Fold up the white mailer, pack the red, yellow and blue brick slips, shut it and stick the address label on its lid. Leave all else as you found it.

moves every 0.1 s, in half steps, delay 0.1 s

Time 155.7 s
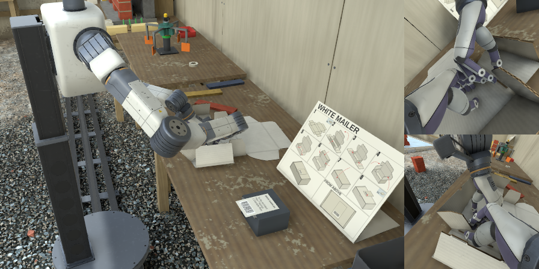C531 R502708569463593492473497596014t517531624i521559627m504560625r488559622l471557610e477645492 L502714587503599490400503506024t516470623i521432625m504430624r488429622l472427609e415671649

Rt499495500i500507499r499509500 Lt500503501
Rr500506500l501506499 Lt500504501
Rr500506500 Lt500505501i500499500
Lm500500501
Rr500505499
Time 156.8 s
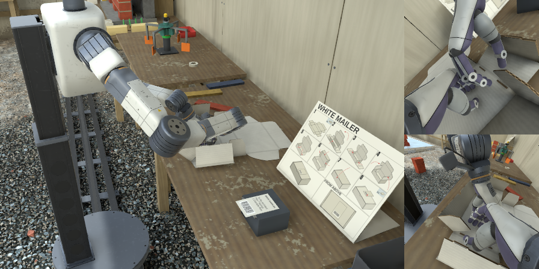C531 R501702568463593492473498596033t515523624i521570625m504571625r487573621l472573609e477642489 L502714587503599490400503506025t516470623i521431625m504430624r488429622l472427609e414671649

R529418493500500496500
R561420491503500494500r500498500
R590444503503500492500r500497500 Lt499504501
R606490525503500492500 Lt499505501i500499500
R610526541501500490500
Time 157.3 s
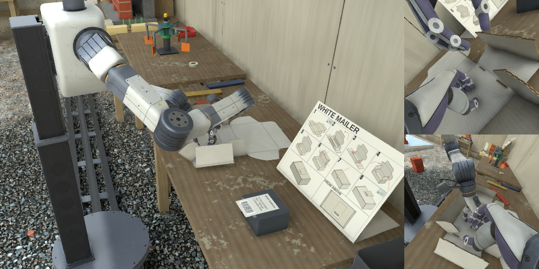C531 R510683567467594494474497596033t515523624i521570625m504571625r487572622l472573609e481636488 L502714587503599490400503506024t516470623i521432625m504430624r488429622l472427609e415671649

R616536542501500488500
R604536537501498488500
R579542530501498490500
R548538522 Lt500504501
R521522511 Li500501500
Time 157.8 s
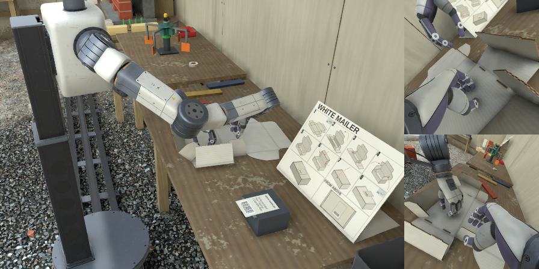C531 R536690576474597495473498596033t515523624i521570625m504571625r487571622l472573609e492639510 L502714587503599490400503506025t516470623i521431625m504430624r488429622l472427609e415671649

hold
hold
hold
R502502500 Li500499500
hold
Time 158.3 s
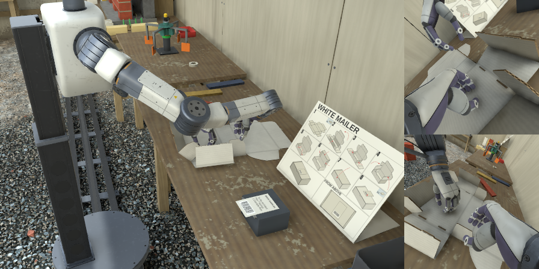C531 R538693577476597495473498596033t515523624i521570625m504571625r487571622l472573609e493639514 L502714587503599490400503506024t516470623i521431625m504430624r488429622l472427609e415671649

R502510500t500504500i500496500m500495500r500494500l500495500 L496518502500498504500t499505501
R500524502 L500518500500496504500e507496505
R500538504i500496500m500495500r500494500l501495500 L502518500t500504501e509494507
R500542504500498500500t500503500i500495500m500495500r500494500l501495500 Lt500502501i500501500m500500501
R502542502m500495500r500494500l500495500 L498518502500498502500
R500542502500498500500t499503500i500495500m500495500r500494500l500495500 L498518502
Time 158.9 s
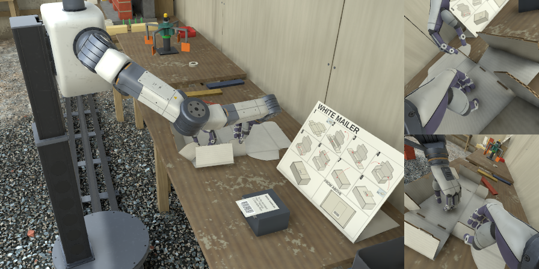C531 R538699578476597495472498596023t516527624i521565625m504564625r487563622l473566609e492641516 L503714586502599490400503505025t515472623i521431625m504432624r488429622l472427609e416670649

R500534502500498500500t499503500i500495500m500495500r500494500l500495500 Lt500502501
R502520502t500503500i500495500m500495500r500494500l500495500 Lt500503501i500499500
Rt500504500i500495500m500495500r500494499l500495500
Rt500504500i500495500m500495500l500495500
Rt500504500i500495500m500495500l500495500 Lt501504501
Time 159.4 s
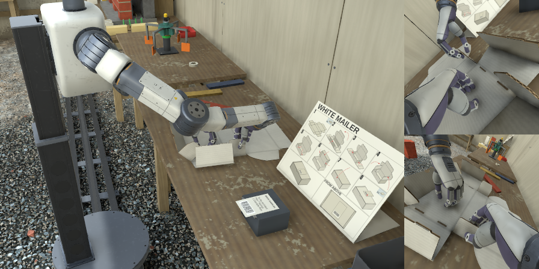C531 R538705578476597495471498596011t515531624i521558625m504556625r487554622l472558609e492643519 L503714586502599490400503504025t515472623i521431625m504432624r488429622l472427609e416670649

Rt500504501i500495500m500496500
Rt500504501i500496500
Rt500505500
R494498497501500492500t500506498i500496498m500499499r500495500l500496500
R481490492505500478500t501515494i499491496m500496498e476502427
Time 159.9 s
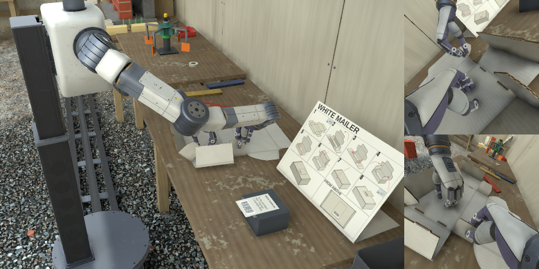C531 R538705578476597495471498596001t515536625i521552626m504551626r487552621l472553609e492643519 L503714586502599490400503504026t515472623i521431625m504432624r488429622l472427609e416670649

R467484488508500467500t503523490i498487494m500494496
R459482487510500463500t504525489i498486494m500493497r501496498
R455484487510500463500t504525489r502495498
R453488488510500463500 Lt501501501
R453494490510500463500i501485494r501496498 Lt501499500i500501500
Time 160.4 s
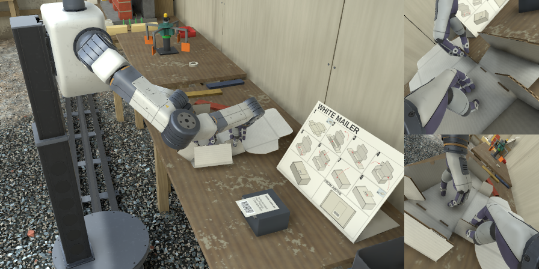C531 R533702576499600499471501596000t514538624i518551625m504550625r487548622l472549609e483643498 L503714586502599490400502504027t514474623i521431625m504433624r488429622l472427609e416670649

R451500490510500463500 Lt501496500i500502500m500498501
R451506488510500463500 Lt500496500
R453514488510500463500t506525489r501498499
R453522488510500463500 Lt500497500
R455528487508500463500 Lt500499500i500499500
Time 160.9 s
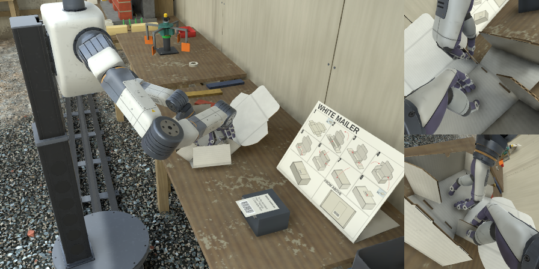C531 R523701573535594507472503596000t512538624i517551625m504549625r487547621l472549609e472639481 L503714586501599490400502504028t515475624i521432625m504432624r488429622l472427609e416670649

R457534487508498471500 Lm500498501
R463540490507498479500t507524490i503484493r500498499
R473538491503500488500 Lt500500501i500499500
hold
Lt500501501
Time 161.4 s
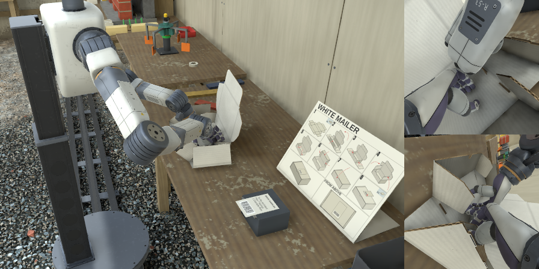C531 R514706571557581513472504596000t513539624i517551625m504550625r488547621l472549609e462639473 L502714586502599490400502504028t515475624i521431625m504432624r488429622l472427609e416670649

hold
hold
hold
Ri503483492r500499500 L501504512i500499500
L497490522502502500500
L490472535504512496500
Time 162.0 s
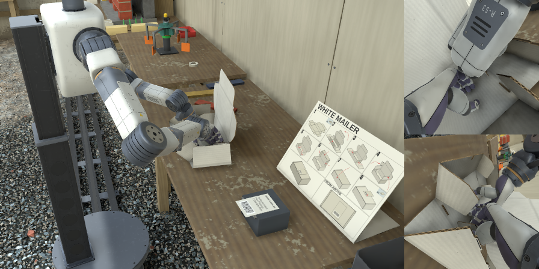C531 R514707571557581513472504596000t514539624i517552625m504549625r487547621l472549609e462639473 L502714586501599490400502504028t516474624i521431625m504431625r488429622l472427609e416670649

L479456542507524493500t499502500
Rt504523490i501484493m501495497 L466458552511542489500
L457462557518558488500t500501500e485466611
L452460561520566486500e486450621
Ri503482492 L451452559520568486500
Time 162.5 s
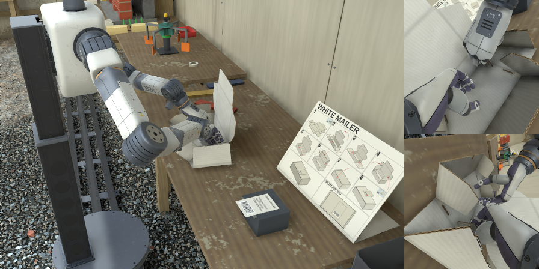C531 R514707571557581513472504596000t514539624i517552625m504550625r487547621l472549609e462639473 L496705597506600497405507530032t515477624i521430625m504430625r488429622l472427609e413667667

L449446554520568486500
L450444550520568486500
Rt503522490i501483492 L450452546520568486500
L452462547520568486500
L452478549520568486500
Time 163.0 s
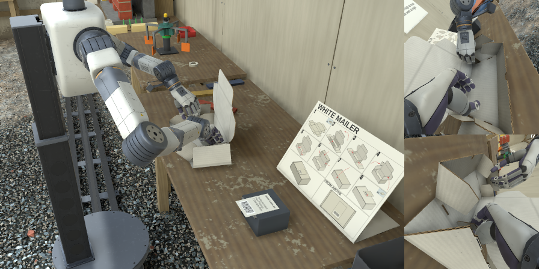C531 R514707571557581513472504596000t515539624i519552626m504550625r487547621l472549609e462639473 L486694610519598506433508574032t515477625i521430625m504430625r488429622l472427609e410651693

L454490551520568486500
L462500546518558488500
L471504537513544491500
L485504522507524495500
hold
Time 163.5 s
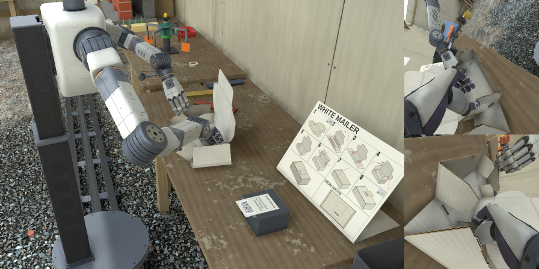C531 R514707571557581513472504596000t515539623i519552626m504550625r487547621l472549609e462639473 L475690622536593507484499599032t515477625i521430625m504430625r488429622l472427609e406635707

hold
hold
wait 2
L504504502
Rt502522491i500483493
hold
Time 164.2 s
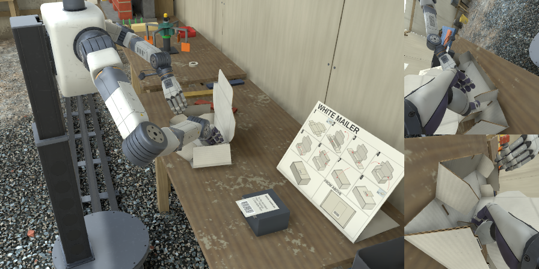C531 R514707571557581513472504596000t515539623i519552626m504550625r487547621l472549609e462639473 L474690624537593507487498599032t515477625i521430625m504430625r488429622l472427609e405634707

Ri499485493m500495498
Ri496489495
hold
Rt500522491i497487495 L504508500t500494500i500504500m500505500r500506500l500505500
Ri498484493r500498499 L506522503
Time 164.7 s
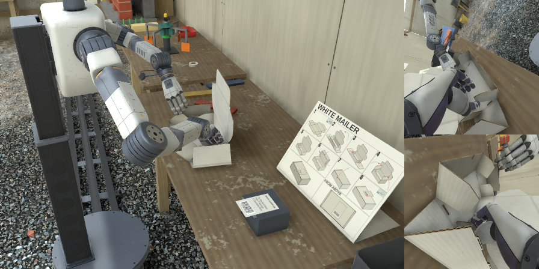C531 R514707571557581513472504596000t516540623i522553626m504550625r487547621l472549609e462639473 L474690624537593507487498599032t515477625i521430625m504430625r488429622l472427609e405634707

L508534503t500495500i500504500m500505500r500506500l501505500
L507538505t500495500i500504500m500505500r500506500l501505500
Ri496486494 L507540505t500496500i500504500m500505500r500506500l500505500
L507540505t500495500i500504500m500505500r500506500l500505500
L508530503t500495500i500504500m500505500r500506500l500505500
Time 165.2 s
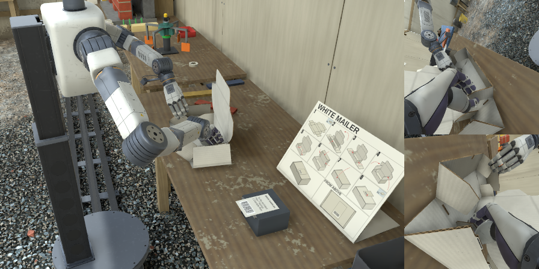C531 R514707571557581513472504596000t516539624i523552626m504550625r487547621l472549609e462639473 L476698625537593507487498599016t515469625i521436625m504438625r488439622l473436609e405637706

Rt500521491i498484493 L506516503t500495500i500504500m500505500r500506500l500505500
Lt500495500i500504500m500505500r500506499l500505500
Lt500495500i500505500m500505500l500505500
Ri494489495 Lt500500499i500505500m500505500r500501500l500505500
R500510500 Lt500500499i500505500
